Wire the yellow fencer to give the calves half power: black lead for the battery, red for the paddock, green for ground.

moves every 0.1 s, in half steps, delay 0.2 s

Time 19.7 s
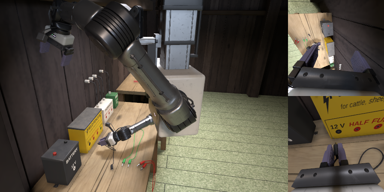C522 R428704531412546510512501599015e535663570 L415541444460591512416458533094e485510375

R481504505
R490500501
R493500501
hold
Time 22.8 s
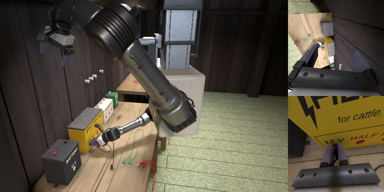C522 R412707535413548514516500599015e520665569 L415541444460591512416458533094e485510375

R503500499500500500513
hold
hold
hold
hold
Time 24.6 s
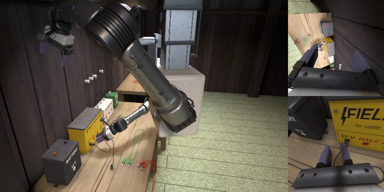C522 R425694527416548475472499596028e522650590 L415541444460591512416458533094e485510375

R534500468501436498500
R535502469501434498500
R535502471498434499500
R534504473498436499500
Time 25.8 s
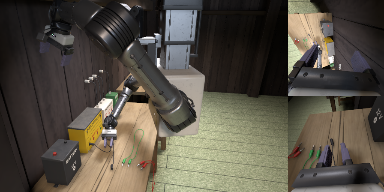C522 R447697509506549413400500493028e481621601 L415541444460591512416458533094e485510375

R507530483
R503516495
R502508497
hold
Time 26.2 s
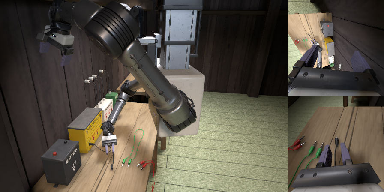C522 R450705505520549415403500477028e475628595 L415541444460591512416458533094e485510375

hold
hold
R500502496
R503506486
R510520458
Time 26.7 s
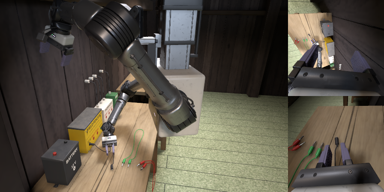C522 R450706504520549415403500477028e475628594 L415541444460591512416458533094e485510375

R516532435
R514544434499498502500
R509546455
R507540479
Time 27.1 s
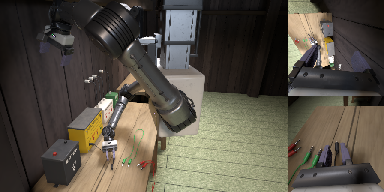C522 R452710495520548415403500477028e473633590 L415541444460591512416458533094e485510375

R504526493
R499512502
hold
R499502502
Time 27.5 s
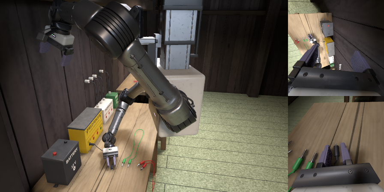C522 R453718490520548415403500476028e473640583 L415541444460591512416458533094e485510375

R499502502500500500472
hold
hold
hold
hold
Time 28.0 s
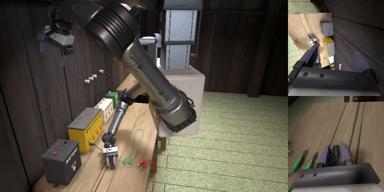C522 R453718491521548415403500476027e473640583 L415541444460591512416458533094e485510375

R498502499502502501500
hold
hold
hold
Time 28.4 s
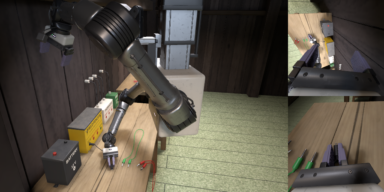C522 R454718491520548415403500477015e473640583 L415541444460591512416458533094e485510375

hold
R498476499
R495450497502504501500e485462523
R486424492500520500500e488450534
R476416486500538500500e500454537
R471436479498552499500e512474527
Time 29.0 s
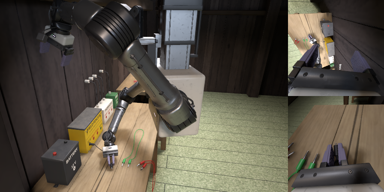C522 R453713490519549415402500478015e471637586 L415541444460591512416458533094e485510375

R465462476497560501500
R465482476500562500500
R464486478500564500500
R462490478500564500500
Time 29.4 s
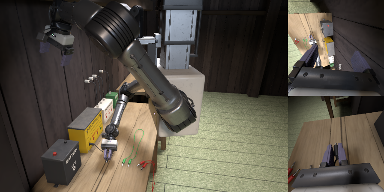C522 R447700486490548413401500512015e473631591 L415541444460591512416458533094e485510375

R463494479500564500500
R464498482499564502500
R466500483499564502500
R466502483500564500500e513562443
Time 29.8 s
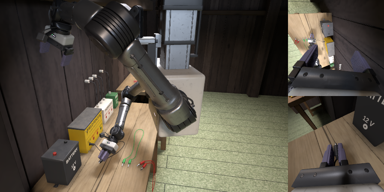C522 R439697482453549427416500554015e476638588 L415541444460591512416458533094e485510375

R466504483500564500500e510564432
R466508483502564501500
R470514483502564501500
R470516483500566500500
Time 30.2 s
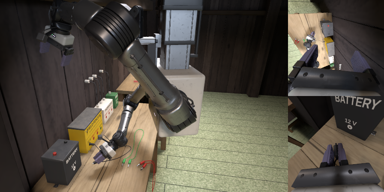C522 R432698479425548455449500586015e479651577 L415541444460591512416458533094e485510375

R469520485500564500500
R465526489500558500500
R458532493502548501500
R454528500502530501500
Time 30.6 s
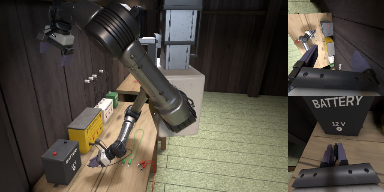C522 R426701476413548493492500600015e483664557 L415541444460591512416458533094e485510375

R454520504
R466512508
R479504504
R488500500
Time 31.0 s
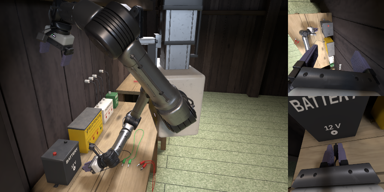C522 R416707475413548514516499599015e482667544 L415541444460591512416458533094e485510375

R493500501
R496500500
hold
hold
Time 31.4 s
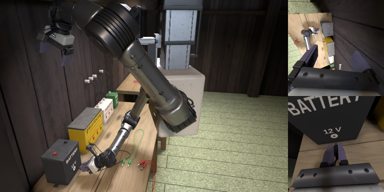C522 R414707476413548514516500599015e481667544 L415541444460591512416458533094e485510375

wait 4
R502500501
hold
hold
hold
R496500500
R493500501
R484500500
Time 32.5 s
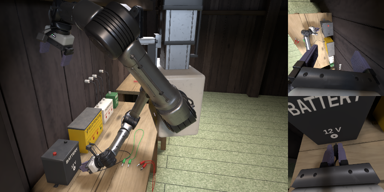C522 R414707476413548514516500599015e481667544 L415541444460591512416458533094e485510375

R475500500
R472500500
R474498501
R479498504
